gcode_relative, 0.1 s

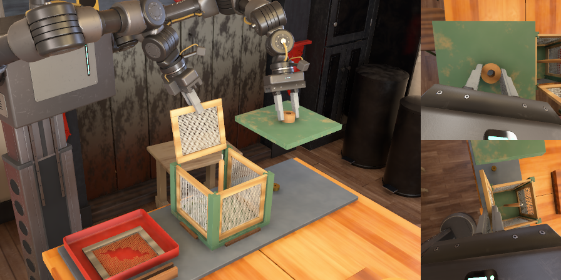R 509 160 1206, 29 36 -89, 95 -22 22, 7. L 665 381 1162, 38 -20 -91, -47 -88 0, 38. Base. Camera 1292 -702 1714, -58 68 -46, 75 66 2

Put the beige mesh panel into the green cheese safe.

T1 G91 G1 X6.4 Y-2.2 Z-1.1 A0.8 B2.4 C-0.2 S0.1
T2 G91 G1 X0.0 Y0.0 Z0.0 A0.0 B0.0 C0.0 S0.0
